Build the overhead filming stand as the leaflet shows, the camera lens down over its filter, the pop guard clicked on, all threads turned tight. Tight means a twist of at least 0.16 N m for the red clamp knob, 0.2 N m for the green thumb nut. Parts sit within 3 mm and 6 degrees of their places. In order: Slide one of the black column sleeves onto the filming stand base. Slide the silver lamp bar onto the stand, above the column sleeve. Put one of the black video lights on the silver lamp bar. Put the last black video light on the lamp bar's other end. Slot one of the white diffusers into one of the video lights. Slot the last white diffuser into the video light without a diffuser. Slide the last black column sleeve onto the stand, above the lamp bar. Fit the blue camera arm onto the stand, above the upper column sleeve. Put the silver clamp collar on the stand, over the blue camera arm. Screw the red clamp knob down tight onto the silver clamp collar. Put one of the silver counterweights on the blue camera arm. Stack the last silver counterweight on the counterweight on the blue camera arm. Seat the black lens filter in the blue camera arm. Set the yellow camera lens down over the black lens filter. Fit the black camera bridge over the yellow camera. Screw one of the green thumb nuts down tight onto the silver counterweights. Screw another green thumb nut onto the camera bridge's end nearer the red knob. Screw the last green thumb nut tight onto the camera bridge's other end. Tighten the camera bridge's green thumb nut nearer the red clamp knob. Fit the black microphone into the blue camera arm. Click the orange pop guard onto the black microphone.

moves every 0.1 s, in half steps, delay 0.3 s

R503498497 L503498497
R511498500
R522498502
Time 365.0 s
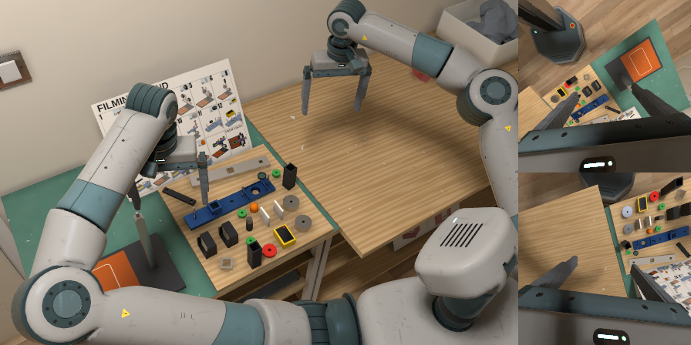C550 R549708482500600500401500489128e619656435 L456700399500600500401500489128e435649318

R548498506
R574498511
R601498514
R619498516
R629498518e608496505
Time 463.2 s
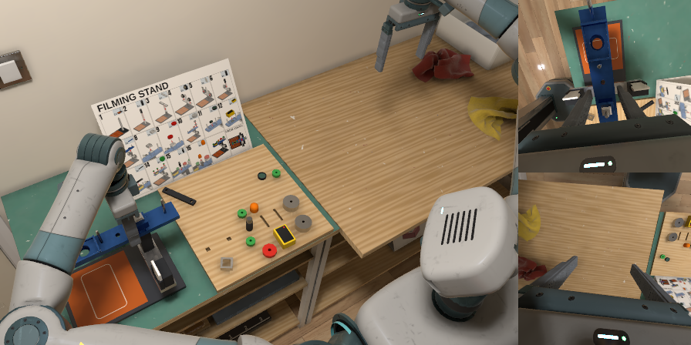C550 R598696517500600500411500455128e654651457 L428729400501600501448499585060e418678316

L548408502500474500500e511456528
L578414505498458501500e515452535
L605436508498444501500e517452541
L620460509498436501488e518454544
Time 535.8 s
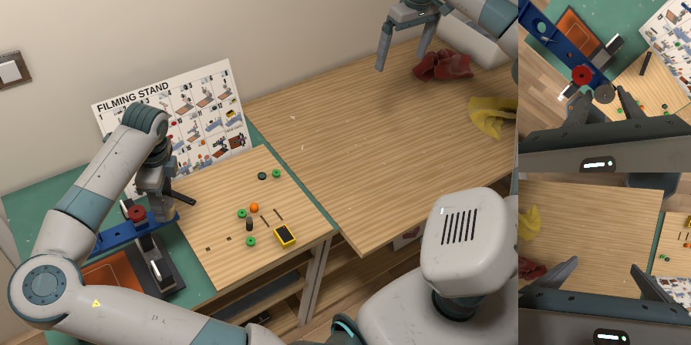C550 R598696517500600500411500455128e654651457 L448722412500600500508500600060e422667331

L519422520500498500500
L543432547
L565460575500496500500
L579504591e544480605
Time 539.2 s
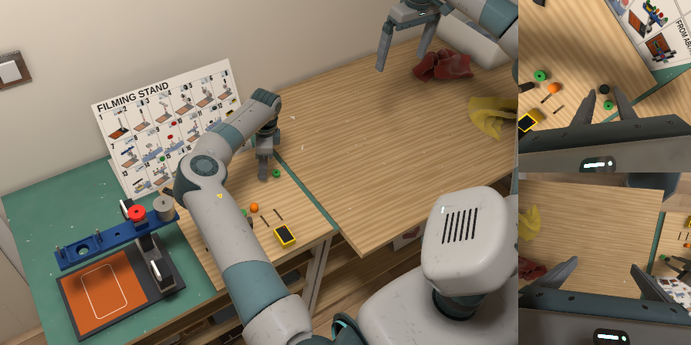C550 R598696517500600500411500455128e654651457 L506770480500600500499500600042e471688403

L498522496
L498524496
hold
L498508496
hold
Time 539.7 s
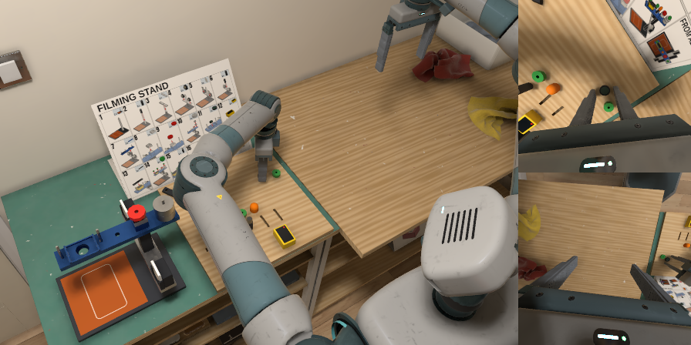C550 R598696517500600500411500455128e654651457 L506772480500600500499500600042e471690403

L498498496500500500460
L499498498500500500460
L499498498500500500469
hold
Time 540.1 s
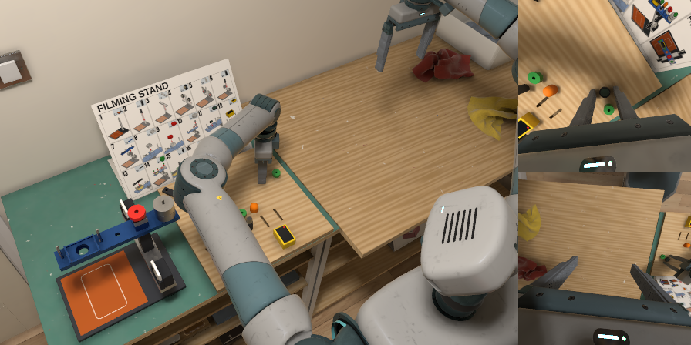C550 R598696517500600500411500455128e654651457 L506774480500600500499500600042e471691403

hold
hold
L498484494
L494468490500496500500
L477444475502488499500
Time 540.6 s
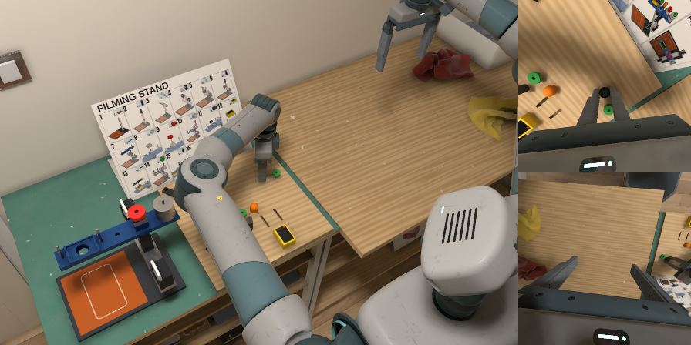C550 R598696517500600500411500455128e654651457 L506774480500600500499500600025e471691403

L459428458500476500500e453452465
L439416441500466500500e436438449
L427412428499458498500
L421414420497456499500
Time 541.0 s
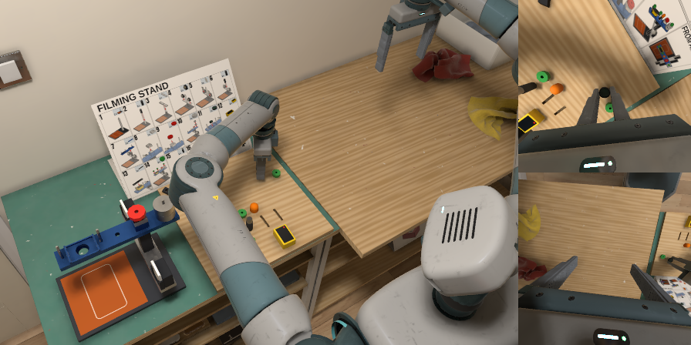C550 R598696518500600500411500455128e654651457 L502767477500600501492499600025e466686399

L419414419497454499500
L419414419497454499500e436444425
L419412419497452499500e441444420
L419412419498452501500
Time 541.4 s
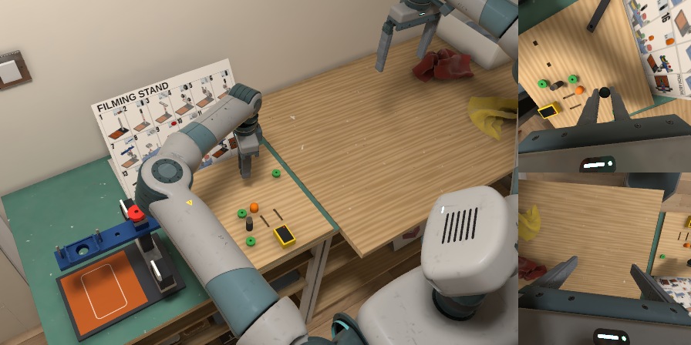C550 R598696517500600500411500455128e654651457 L489752465500600501467499595025e453675387

L419414419498452501500
L417414420498452501500
L417416420499452498500
L417416420499454498500e460466415
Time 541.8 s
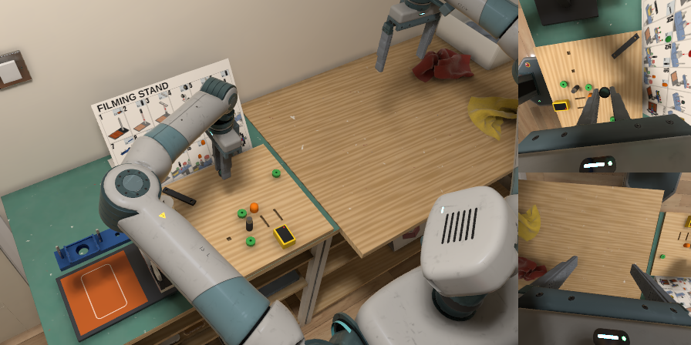C550 R598696517500600500410500455128e654651457 L475737451500600501442499581025e442665372

L418416417497454499500e468462416
L418416417498452501500e473464418
L418418417498452501500e475472419
L416424416498450501500e477478419
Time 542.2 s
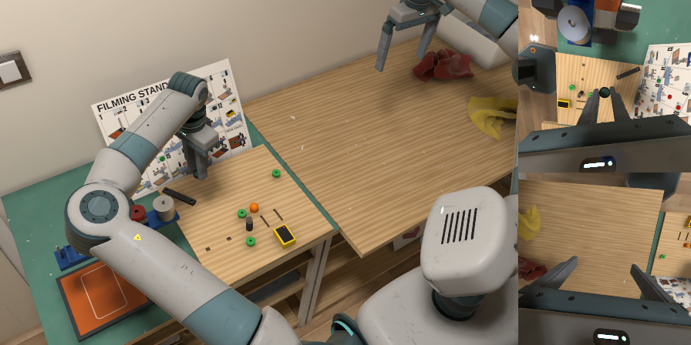C550 R598696517500600500411500455128e654651457 L461723438500600501421500562025e434659356

L413432415498450501500e480484420
L407450411498446501500e478492416
L403468406500444500500e475504413
L401484402500442500500e474516411
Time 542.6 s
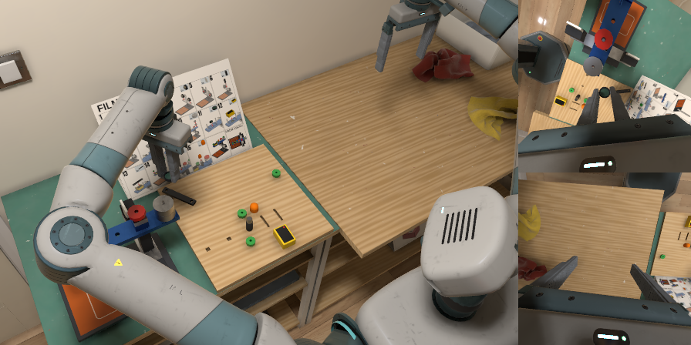C550 R598696517500600500410500455128e654651457 L446710424500600501407500536025e429654340

L400496400498442501500e475524413
L400502400498442501500e478528416
L400508400498442501500e482530419
L401514402500442500500e485532422
